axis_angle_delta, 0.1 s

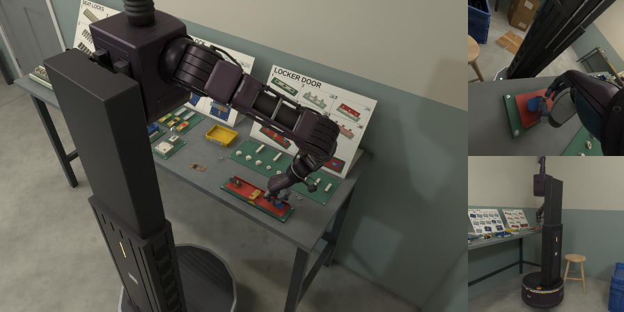R 270 -276 841, 0 0 -100, -69 73 0, 6, tips 14 26 91, 15 53 92, 6 37 62, -8 34 56, -18 33 50. Base. Camera -435 -694 1803, 55 48 -68, 65 -76 0

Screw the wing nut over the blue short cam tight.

position: 0.0 -0.1 0.0; rotation: 0.00 0.00 -1.00 32.0; gripper: 0.4; thumb: 0.1 0.1 0.0; index: -0.1 -0.1 0.0; middle: 0.0 0.0 -0.1; ring: 0.0 0.0 0.0; little: 0.0 0.0 -0.1
base: 0.0 0.0 0.0
